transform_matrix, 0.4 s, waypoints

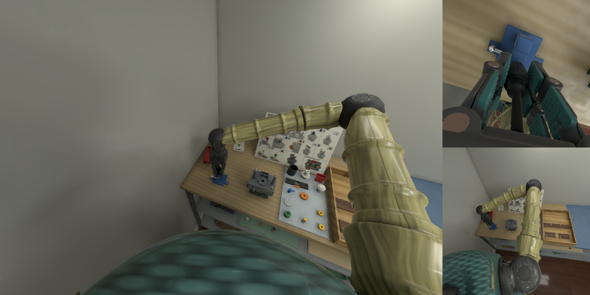R 600 39 990, 0 0 -100, -26 -97 0, 25. Base. Head 3 46. Camera 131 3 1651, 69 3 -72, 5 -100 0
matrix: 0.966 -0.257 0.001 0.600 -0.257 -0.966 -0.004 0.039 0.002 0.003 -1.000 0.990; gripper: 0.025
base: 0.000 0.000 0.000
head: 0.049 0.802

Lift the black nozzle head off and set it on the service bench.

matrix: 0.853 0.522 0.003 0.600 0.522 -0.853 -0.002 0.038 0.001 0.003 -1.000 0.993; gripper: 0.000
